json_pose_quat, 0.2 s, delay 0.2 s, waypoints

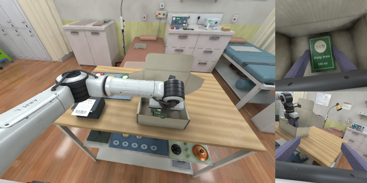R 274 -465 950, 83 56 -7, 56 -82 13, 128. L 495 -41 822, 40 2 -92, 6 -100 0, 72. Base. Head 11 43. Camera 151 16 1268, 72 14 -68, 19 -98 0
{"right": {"position": [0.274, -0.465, 0.950], "rotation": [0.155, -0.684, -0.261, -0.664], "gripper": 0.128}, "left": {"position": [0.495, -0.041, 0.822], "rotation": [0.006, -0.978, -0.027, -0.205], "gripper": 0.072}, "base": [0.000, 0.000, 0.000], "head": [0.189, 0.751]}

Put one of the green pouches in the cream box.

{"right": {"position": [0.273, -0.465, 0.950]}, "left": {"position": [0.495, -0.041, 0.823], "rotation": [0.004, -0.978, -0.021, -0.206], "gripper": 0.092}, "head": [0.187, 0.751]}
